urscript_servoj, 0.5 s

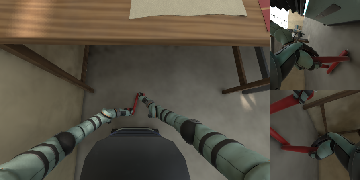R joints 48 8 -72 25 -101 -34 132, 475 -62 171, 51 -9 -85, 46 87 18, 17, tips 13 24 104, 18 53 105, 4 54 104. L joints 36 15 -50 43 -55 29 2, 368 50 168, 41 -21 -89, 21 97 -13, 17, tips 13 -22 104, 18 -52 106, 4 -52 105. Torso joints 5. Base. Head 0 46. Camera 325 0 1014, 23 0 -97, 0 -100 0
servoj([0.8359, 0.1319, -1.2499, 0.4371, -1.7695, -0.5867, 2.3038]) # right
rq_move(201) # right
set_thumb([0.013, 0.024, 0.104]) # right
set_index([0.018, 0.053, 0.105]) # right
set_middle([0.004, 0.054, 0.104]) # right
servoj([0.6214, 0.2671, -0.8711, 0.7473, -0.9613, 0.5040, 0.0339]) # left
rq_move(201) # left
set_thumb([0.013, -0.022, 0.104]) # left
set_index([0.018, -0.052, 0.106]) # left
set_middle([0.004, -0.052, 0.105]) # left
set_torso([0.005])
set_base([0.000, 0.000, 0.0000])
set_head([0.0008, 0.7992])

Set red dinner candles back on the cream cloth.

servoj([0.8492, 0.0637, -1.2523, 0.3362, -1.7727, -0.6349, 2.3478]) # right
rq_move(249) # right
set_thumb([0.014, 0.038, 0.101]) # right
set_index([0.017, 0.045, 0.102]) # right
set_middle([0.004, 0.049, 0.102]) # right
servoj([0.6697, 0.2556, -0.9482, 0.7179, -0.9953, 0.5315, 0.0732]) # left
rq_move(248) # left
set_thumb([0.015, -0.037, 0.100]) # left
set_index([0.017, -0.042, 0.102]) # left
set_middle([0.004, -0.048, 0.103]) # left
